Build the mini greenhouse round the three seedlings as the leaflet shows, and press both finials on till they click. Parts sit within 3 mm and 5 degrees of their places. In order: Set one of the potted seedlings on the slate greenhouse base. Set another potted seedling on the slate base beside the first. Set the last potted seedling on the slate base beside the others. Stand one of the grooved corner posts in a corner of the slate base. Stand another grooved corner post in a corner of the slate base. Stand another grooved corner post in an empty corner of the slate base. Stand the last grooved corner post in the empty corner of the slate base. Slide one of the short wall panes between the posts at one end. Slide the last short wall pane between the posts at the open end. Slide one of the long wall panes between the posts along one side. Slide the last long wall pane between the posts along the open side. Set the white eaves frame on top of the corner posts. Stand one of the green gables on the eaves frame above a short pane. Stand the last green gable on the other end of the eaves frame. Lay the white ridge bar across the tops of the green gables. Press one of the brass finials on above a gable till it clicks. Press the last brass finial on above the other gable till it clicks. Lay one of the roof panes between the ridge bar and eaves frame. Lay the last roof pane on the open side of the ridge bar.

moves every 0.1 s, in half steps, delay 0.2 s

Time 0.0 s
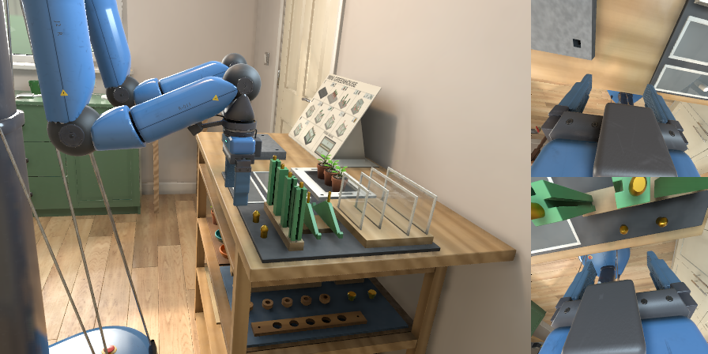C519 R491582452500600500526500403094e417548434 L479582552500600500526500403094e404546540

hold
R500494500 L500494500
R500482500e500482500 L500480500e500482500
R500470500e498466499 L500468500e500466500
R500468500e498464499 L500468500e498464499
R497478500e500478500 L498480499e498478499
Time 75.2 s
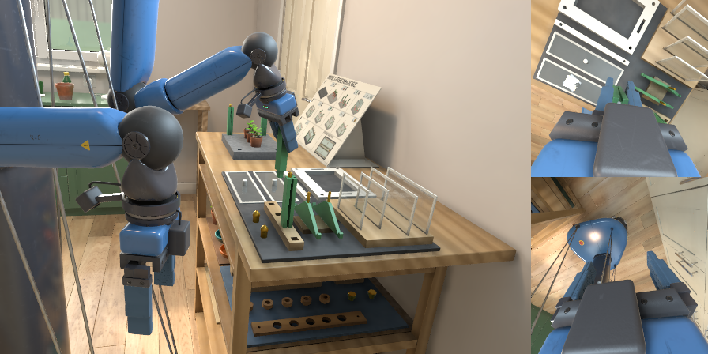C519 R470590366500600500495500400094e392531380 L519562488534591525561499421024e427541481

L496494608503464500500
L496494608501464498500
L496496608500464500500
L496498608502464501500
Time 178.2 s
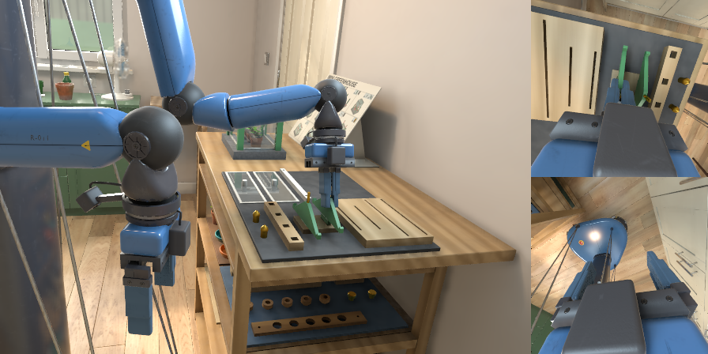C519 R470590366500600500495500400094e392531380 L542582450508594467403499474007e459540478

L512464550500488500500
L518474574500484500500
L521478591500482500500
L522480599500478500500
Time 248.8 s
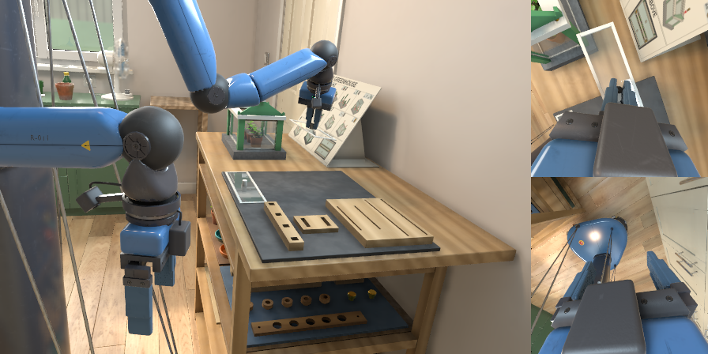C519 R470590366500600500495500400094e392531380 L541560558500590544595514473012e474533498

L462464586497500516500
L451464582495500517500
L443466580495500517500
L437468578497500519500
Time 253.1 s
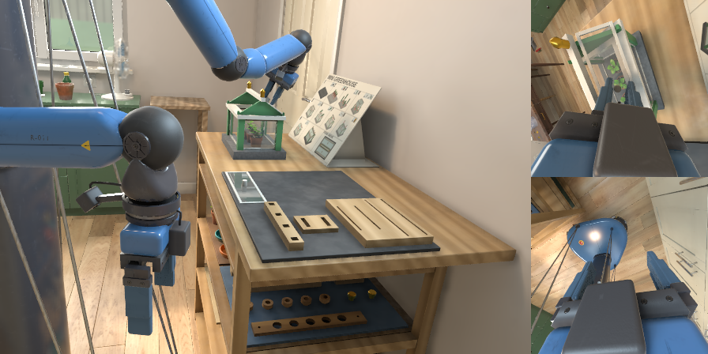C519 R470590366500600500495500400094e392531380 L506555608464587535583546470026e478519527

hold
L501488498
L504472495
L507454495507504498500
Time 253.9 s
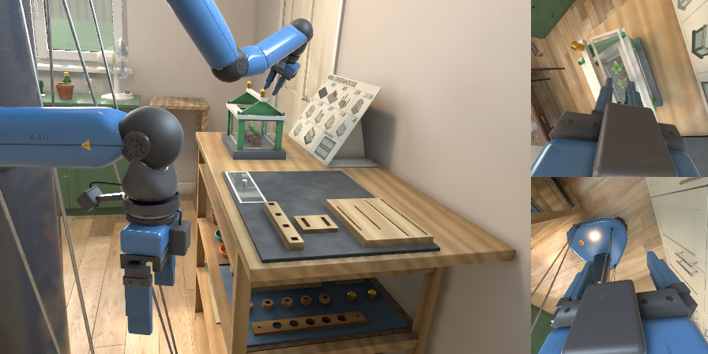C519 R470590366500600500495500400094e392531380 L508544606468585541584546471026e478520525

L529516437505498491500
L535524421505496488500
L537528410503494487500
L535532403503494487500
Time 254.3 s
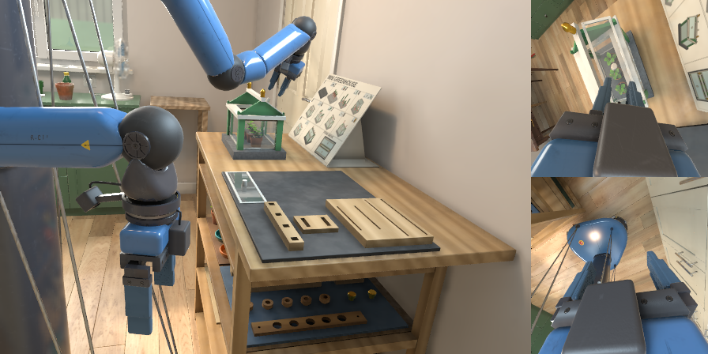C519 R470590366500600500495500400094e392531380 L514546593474586544587540473030e476526516

L531532402503494487500
L526534401502492486500
L521536401502492486500
L511540400499492486500
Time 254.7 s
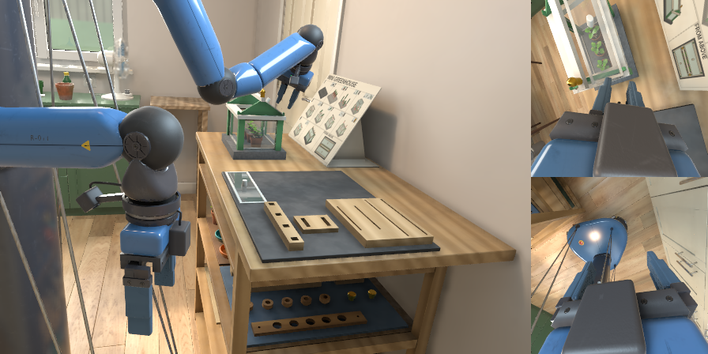C519 R470590366500600500495500400094e392531380 L520553571481587545592532479030e471533503

L502542401496492486500
L488544402492490488500
L475546404491488489500
L467548407489490488500
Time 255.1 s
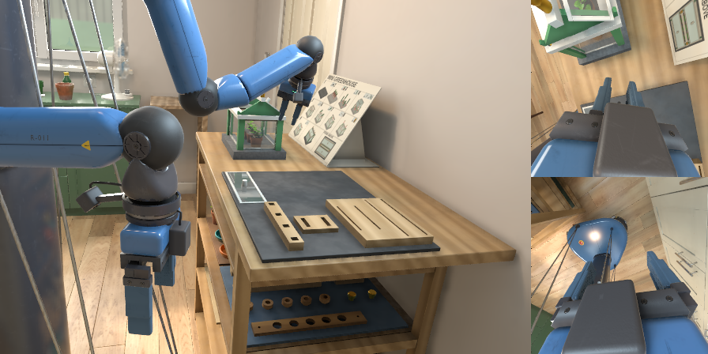C519 R470590366500600500495500400094e392531380 L520563549487590542596522484030e461539491

L462548410486490488500
L456548411486490488500
L452548412485490490500
L448548414485490490500
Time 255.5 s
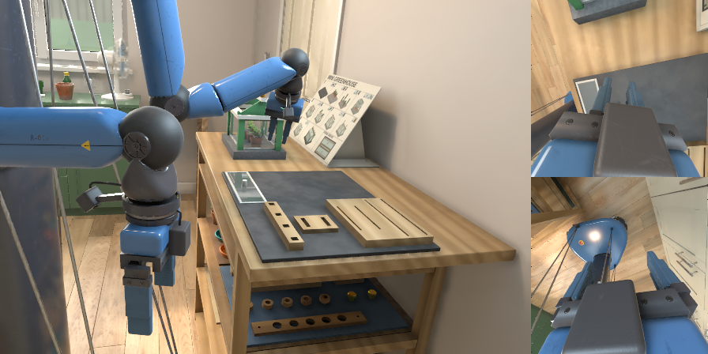C519 R470590366500600500495500400094e392531380 L511573529492594533599512491030e445542482

L448546417485490490500
L448542425485492490500
L455536436485494490500
L467528453485496492500
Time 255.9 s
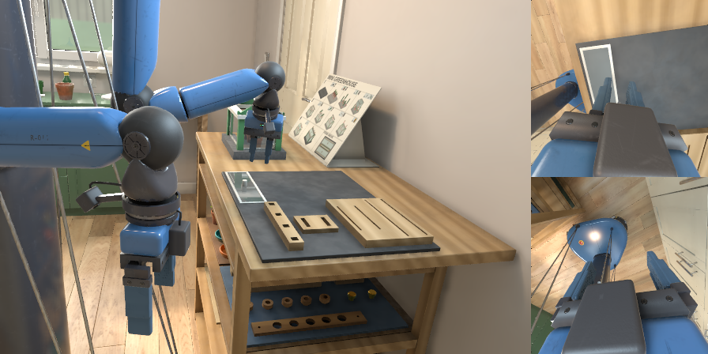C519 R470590366500600500495500400094e392531380 L499583511497597522600504497030e426541477

L480520469484496497500
L489514482486498498500
L497508492490500499500
L500504497494500500500
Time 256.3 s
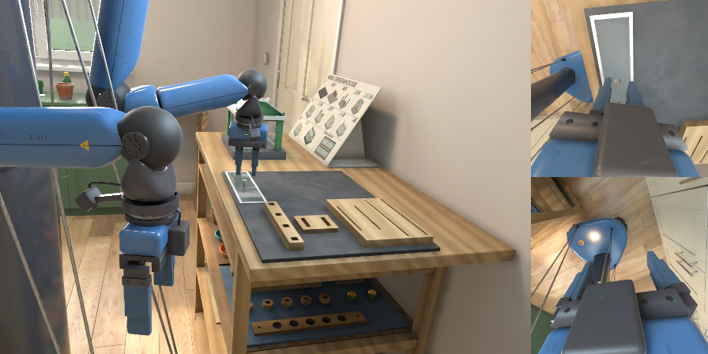C519 R470590366500600500495500400094e392531380 L494588503500599512600500500030e418539474

L500500500497500500500
hold
hold
hold
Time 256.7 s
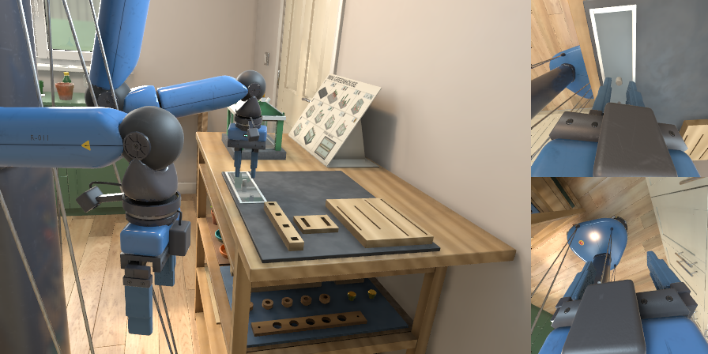C519 R470590366500600500495500400094e392531380 L494588503500600509600500500030e418539474

hold
hold
L500512500
L500526500
L500530500
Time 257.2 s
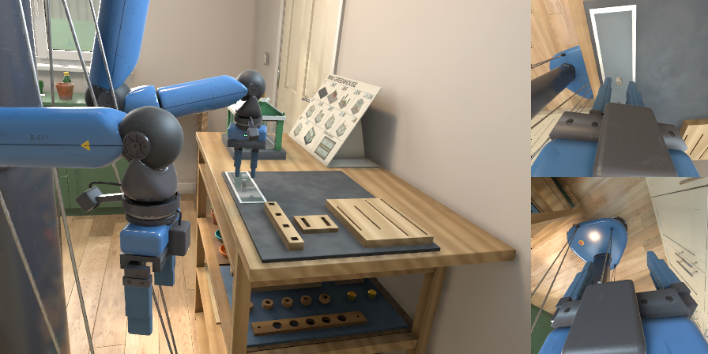C519 R470590366500600500495500400094e392531380 L494589503500600509600500500030e418539474

L500528500
L500516500
hold
hold
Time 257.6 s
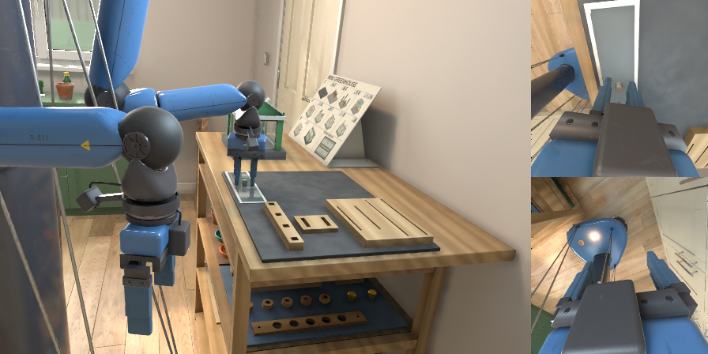C519 R470590366500600500495500400094e392531380 L494595503500600509600500500030e418539474

L500500500500500500470
hold
hold
hold
hold
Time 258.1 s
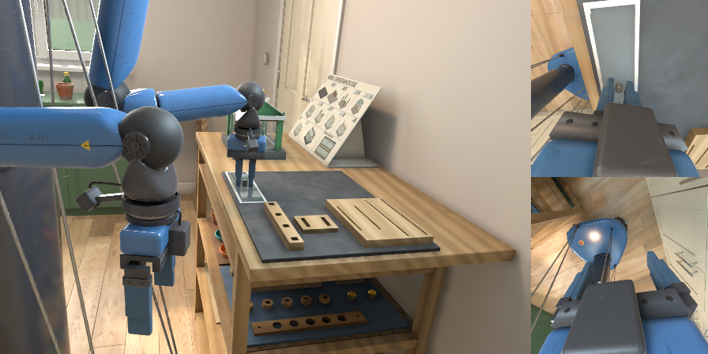C519 R470590366500600500495500400094e392531380 L494595503500600509600500500012e418539474

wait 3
L499488502502500501500
L499472502
L500452503504500501500
L500440506508500499500
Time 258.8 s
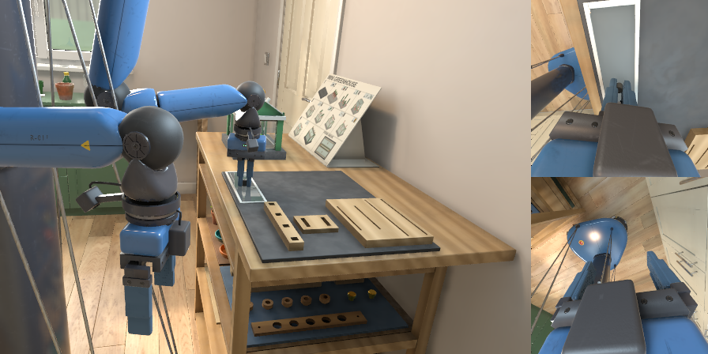C519 R470590366500600500495500400094e392531380 L494593503500600510600500500011e418539474

L501438514508500497500
L500444527508500497500
L501448544508500494500
L504450559509500492500
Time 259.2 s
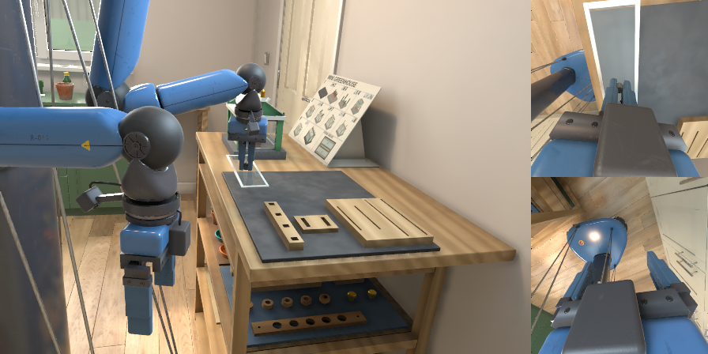C519 R470590366500600500495500400094e392531380 L494581505502599515600498499011e419540474

L503446572511500491500
L504438581512500489500
L503436585512500486500
L501436584512500486500
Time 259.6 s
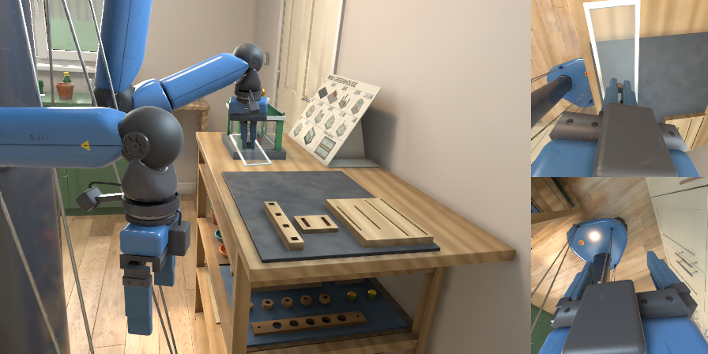C519 R470590366500600500495500400094e392531380 L495569519508597521600492499011e425541473

L500438585512500486500
L498438587511500488500
L497440585509498487500
L496444587508498485500
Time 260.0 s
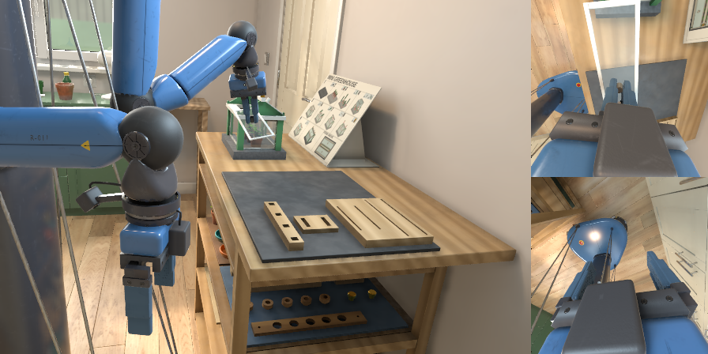C519 R470590366500600500495500400094e392531380 L495555538519594529598481498011e435542477

L492448588506500487500
L487452590505500486500
L483462595502500486500
L479470596500500484500
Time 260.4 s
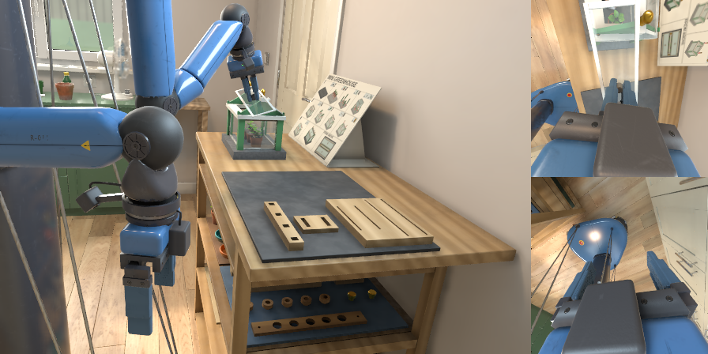C519 R470590366500600500495500400094e392531380 L495543557528590533596471497011e445541489

L478480595500502484500
L475486595499502483500
L475492592498502485500
L474496587496502486500
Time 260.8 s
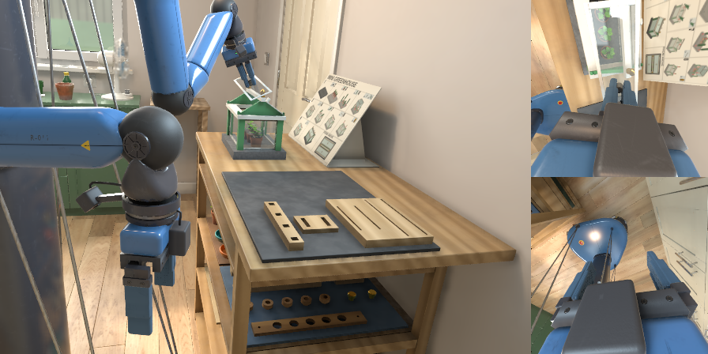C519 R470590366500600500495500400094e392531380 L491537578539586532591460496011e447538505

L476500572498502487500
L481502558498502490500
L488514538498502493500
L493526523497502495500
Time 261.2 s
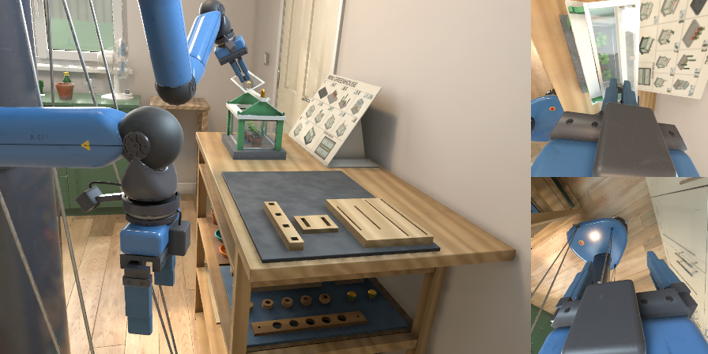C519 R470590366500600500495500400094e392531380 L486537596549582529587450496011e445534517

L496544510494502498500
L497554503494504500500
L500546500
L501532498497502500500
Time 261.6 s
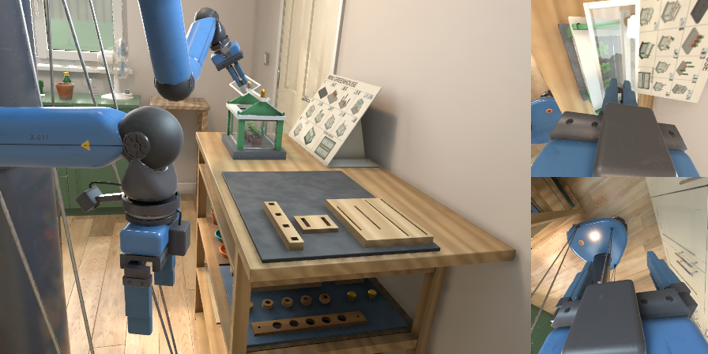C519 R470590366500600500495500400094e392531380 L484544601552582524585447496011e444534517

L501518498
L498508499
hold
L500500500
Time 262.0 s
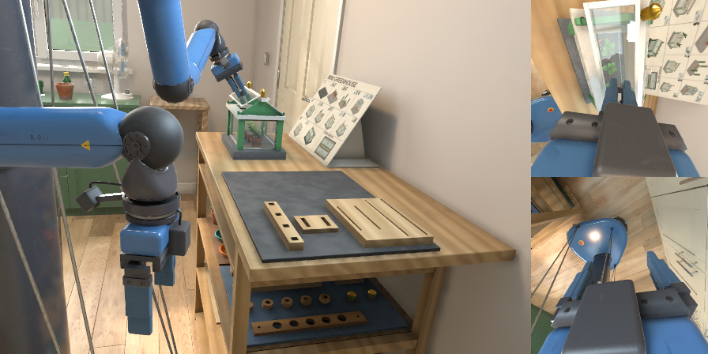C519 R470590366500600500495500400094e392531380 L484551601552582522585447496011e444535516

hold
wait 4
L498500499
L498504499
L498508499
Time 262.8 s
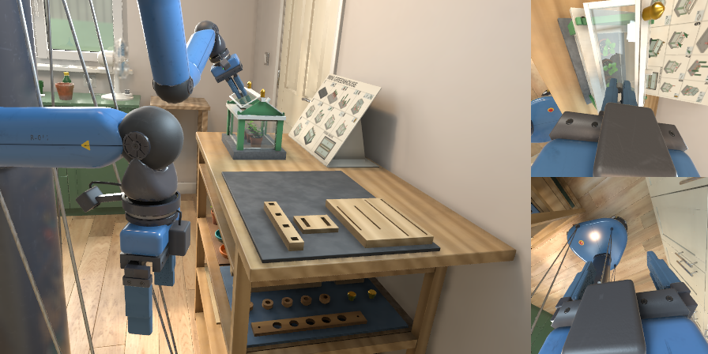C519 R470590366500600500495500400094e392531380 L484551601552582522585447496011e444535516

L500510500
L500508500
L501508498
L500510497
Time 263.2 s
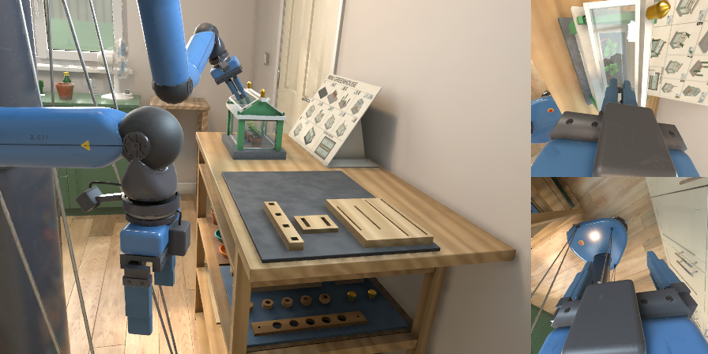C519 R470590366500600500495500400094e392531380 L484553601552582522585447496011e444535515

L498510499
L500506500
hold
hold
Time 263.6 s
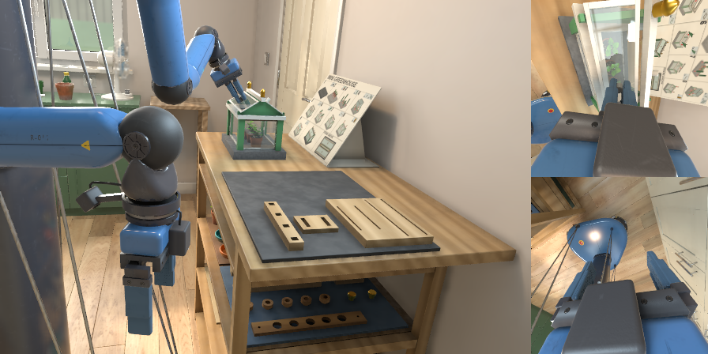C519 R470590366500600500495500400094e392531380 L484555601552582522585447496011e444535514

hold
L500500500500498500515
hold
hold
hold
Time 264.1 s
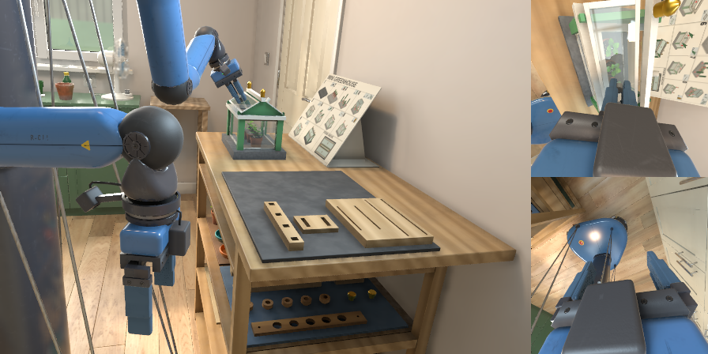C519 R470590366500600500495500400094e392531380 L484555601552582523585447496011e444536514

hold
hold
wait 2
L497488497
L493478496
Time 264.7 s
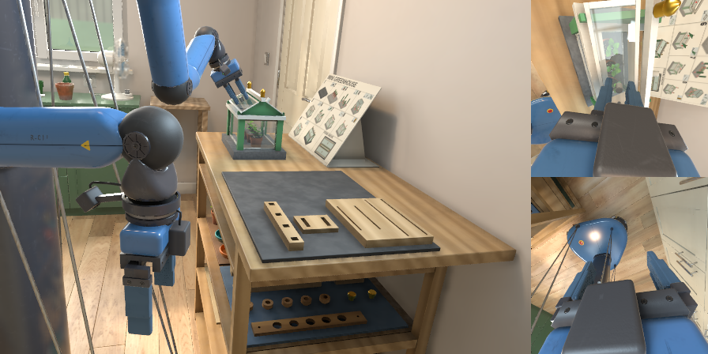C519 R470590366500600500495500400094e392531380 L484555601552582523585447496026e444536514

L480474496500500503500
L467474495500500506540
L448484492501500511540
L430496492501500517540
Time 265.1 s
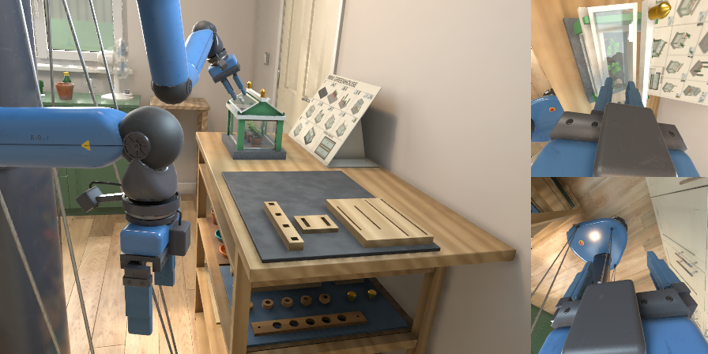C519 R470590366500600500495500400094e392531380 L480550600550583523586449496026e443535515

L416502490500500521540
L410502490500500524540
L419502492500500521540
L434502493501500517531
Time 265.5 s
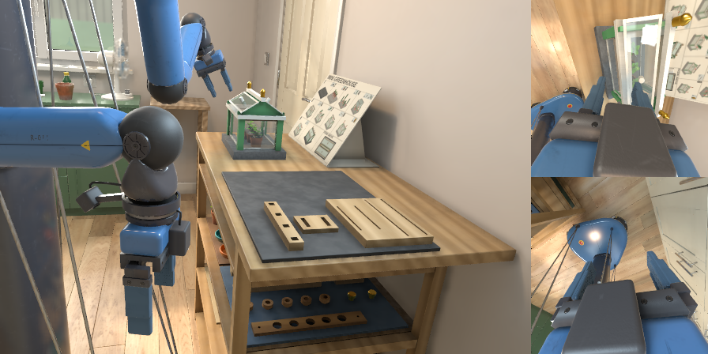C519 R470590366500600500495500400094e392531380 L463550598537590524593463496064e440535514

L454502494499500513500
L469500496499500510500
hold
L496500499
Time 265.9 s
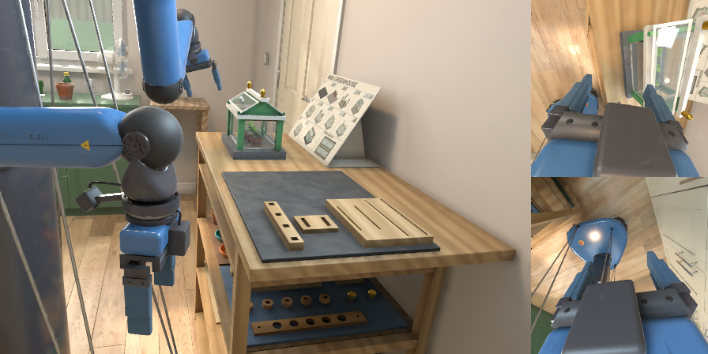C519 R470590366500600500495500400094e392531380 L451550597528593524596472496094e438535514

hold
L500500500
hold
hold
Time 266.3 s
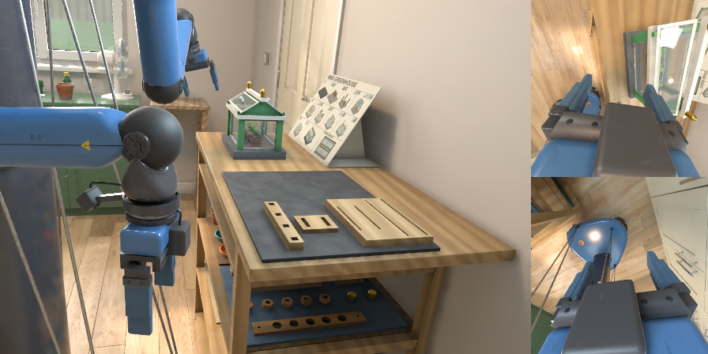C519 R470590366500600500495500400094e392531380 L451550597527593524596473496094e438536514

hold
hold
hold
hold
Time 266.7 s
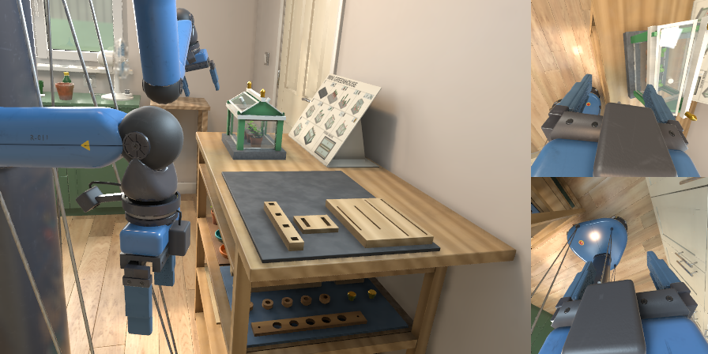C519 R470590366500600500495500400094e392531380 L451550597527593524596473496094e438535514

done
